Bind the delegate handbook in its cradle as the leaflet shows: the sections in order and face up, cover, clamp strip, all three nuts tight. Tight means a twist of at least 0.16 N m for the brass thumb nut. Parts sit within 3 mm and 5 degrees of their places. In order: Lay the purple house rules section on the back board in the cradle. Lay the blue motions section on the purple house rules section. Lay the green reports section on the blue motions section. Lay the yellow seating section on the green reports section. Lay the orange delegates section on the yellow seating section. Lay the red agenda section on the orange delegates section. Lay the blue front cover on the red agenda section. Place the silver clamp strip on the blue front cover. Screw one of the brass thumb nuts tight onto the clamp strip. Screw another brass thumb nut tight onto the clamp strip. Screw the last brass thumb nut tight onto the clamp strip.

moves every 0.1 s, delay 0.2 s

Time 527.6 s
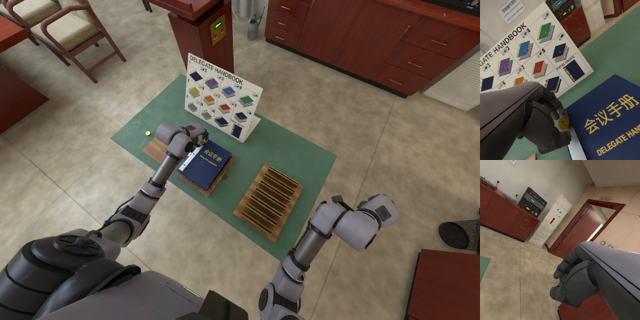C567 R613647269537591517583459538015t515531625i522561625m505562625r488562621l469563610e530652197 L455681348501600500454500411032t515477624i523428625m505430625r488459560l473461554e415647253

L501502500500470501500t500494500i500504500m500505500
L501503500500488502500t500491500i499507500m500508500
L499503501t500489500i499510500m500510500
L500503500500501501500t500500501i499510500m500505500
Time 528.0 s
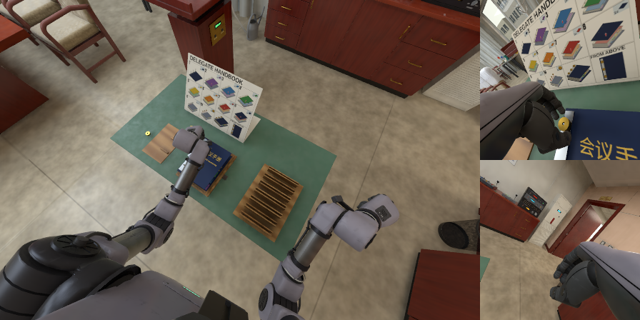C567 R613647269537591517583459537015t515531625i522561625m505562625r488562621l469563610e530652197 L456681348501600500512500401030t515475624i523429625m505432625r489460565l473462559e433652248

L500502500500508500500t500503500i500505500m500504500
L500502500500516500500t501490497i500503499m500504498
L500501499500520500500t503471490i499510496m500511495r500500498l500500498
L501501499500520500500t505458480i499518492m500516491r500500497
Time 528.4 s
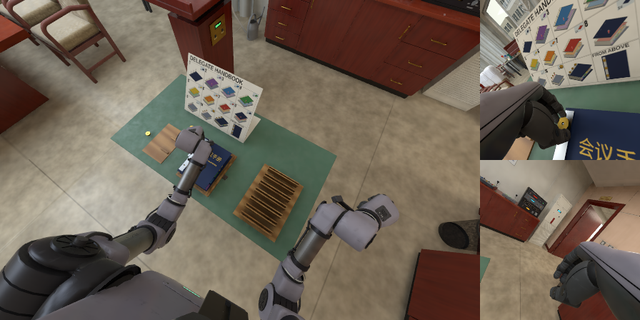C567 R613647269537591517583459537015t515531625i522561625m505562625r488562621l469563610e530652197 L456682349500600500510500400019t514472625i522438626m505440626r489460566l473462560e434652248

L501500500500520499500t505457477i498522490m500518490r500500497l500500497
L501500500500520499500i498524490m500519490r500500497
L501500500500521500500t505459478r500500497l500500498
L501500500500519500500m500518490r500500497l500500498
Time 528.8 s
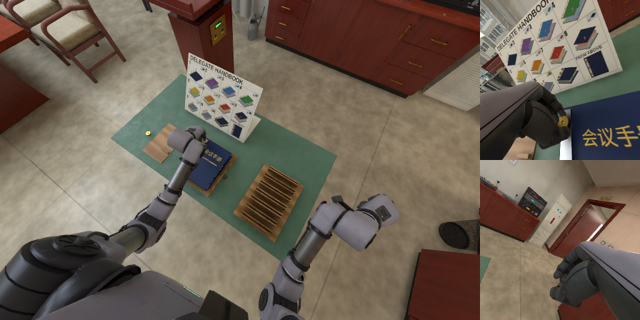C567 R613647269537591517583459538015t515531625i522561625m505562625r488562621l469563610e530652197 L455682348500600500482500402014t516468624i522436625m505442624r489460563l473462557e425651249

L501500500499512499500t503461480i498524490m500517491r500499497l500500498
L501500500499505499500t501464482i498523491m500515492r500499497l500500498
Lt500466484i498522492m500514493l500499498
Lt499467485i498521492m500513493r500499498l500499498
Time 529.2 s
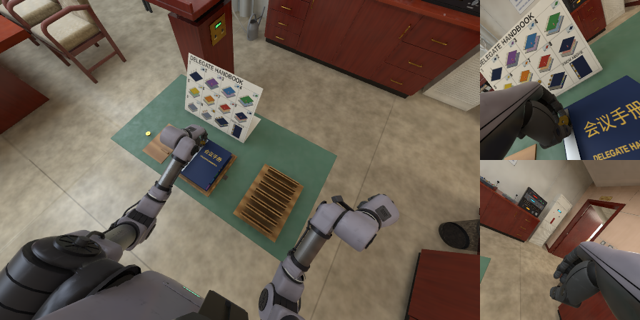C567 R613647269537591517583459538015t515531625i522561625m505562625r488562621l469563610e530652197 L455682348500600500458500409014t518467624i522436626m505442624r489460559l473462555e418648251

L502500500500502500500t498468486m500513494l500499498
L502500500500508500500t498469486i498520492m500512494r500499499
L501500499500516500500t498469487i498520493r500499499l500499499
L501500499500520500500t499470487i499519493
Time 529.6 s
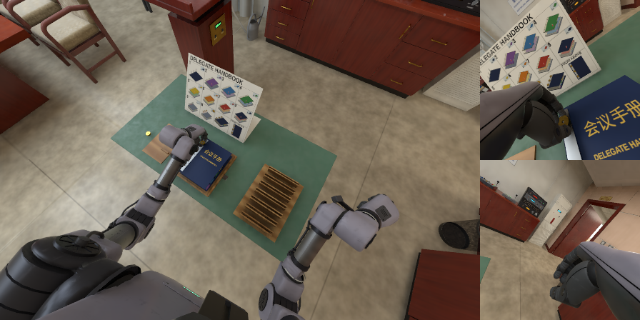C567 R613647269537591517583459538015t515531625i522561625m505562625r488562621l469563610e530652197 L455682348500600500457500410014t518468624i522436626m505442625r488458556l473461552e417648252

L501500499500519500500
L501500499500512499500
Lt498469487l500499499
hold
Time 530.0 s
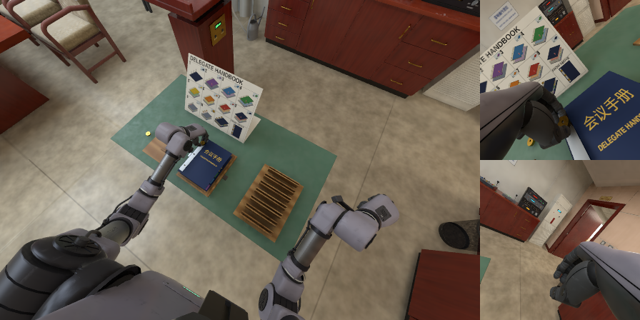C567 R613647269537591517583459538015t515531625i522561625m505562625r488562621l469563610e530652197 L455682348499600500437500423014t517468624i522436626m505442625r488457556l472461551e412646255

hold
L501500499500509500500
L501500499500517500500
L500500499499521500500
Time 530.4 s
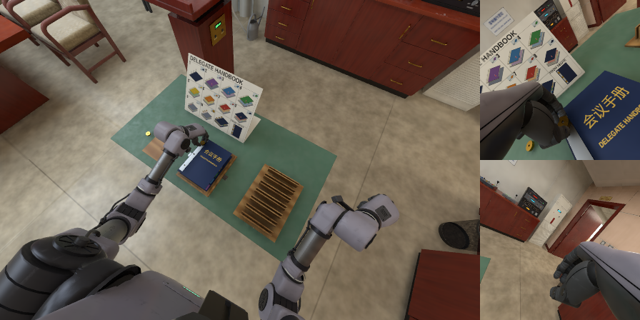C567 R613647269537591517583459538015t515531625i522561625m505562625r488562621l469563610e530652197 L455682348500600500434501425014t516468624i522436626m505441625r488457556l472460550e410645256

L501500499499520500500
L501500499500521500500
L501500499500521500500
L500500498500521500500
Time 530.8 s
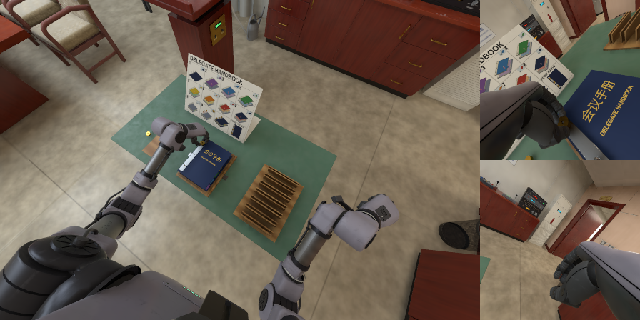C567 R613647269537591517583459537015t515531625i522561625m505562625r488562621l469563610e530652197 L455682348500600500417500444015t515468624i522436626m505441625r488457556l472460550e407642261

L500500498500519500500
L500500498499513500500
hold
L501500498
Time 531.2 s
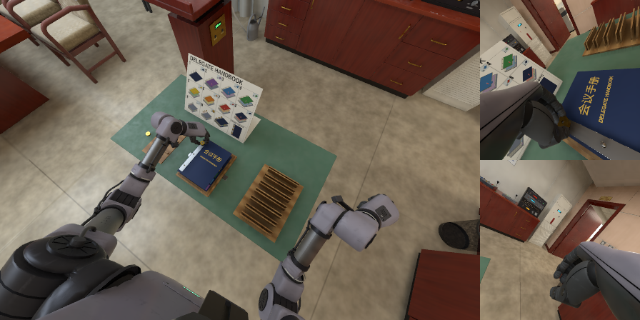C567 R613647269537591517583459537015t515531625i522561625m505562625r488562621l469563610e530652197 L455682349500600501405500470015t515468624i522436626m505441625r488457556l472460550e407639266

L501500498500501500500
hold
hold
Lt498476491i499515495m500510495
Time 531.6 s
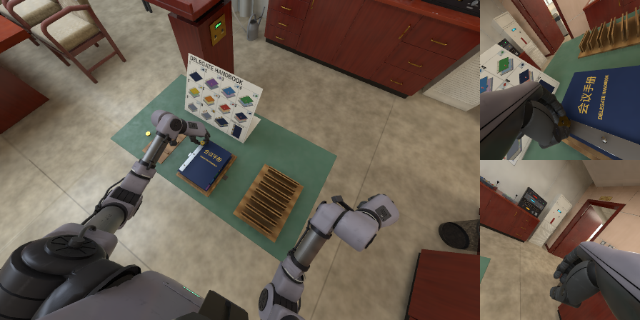C567 R613647269537591517583459537015t515531625i522561625m505562625r488562621l469563610e530652197 L455682349500600500403500474015t516468624i522436626m505441625r488457556l472460550e408639268

L501499498t499492498i500505499m500503499
L501497498t500501500i500499500m500499500
L501496498500497500500
L501497498500480500500t499500500
L500499499499462500500t500500499i500499500m500500499
L500501499499451500500t500502499i500497500m500498499
